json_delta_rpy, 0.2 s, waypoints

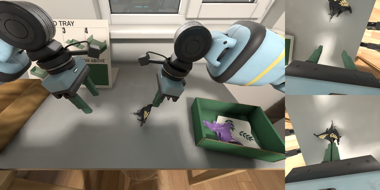R 484 -49 865, -2 27 -96, 100 0 -2, 2. L 465 161 897, -2 -23 -97, -100 -1 2, 63. Base. Head 0 46. Camera 241 0 1152, 70 0 -72, 0 -100 0

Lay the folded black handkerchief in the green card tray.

{"right": {"position": {"x": -1.6, "y": -3.2, "z": 35.1}, "rotation": {"roll": 1.4, "pitch": 0.5, "yaw": -1.3}, "grip": 0.00}, "left": {"position": {"x": -13.2, "y": 14.9, "z": 15.2}, "rotation": {"roll": 0.1, "pitch": 0.1, "yaw": 0.0}, "grip": 0.65}, "base": {"forward": 0.0, "left": -0.4, "turn_left": 0.0}, "head": {"pan": 0.0, "tilt": -0.6}}
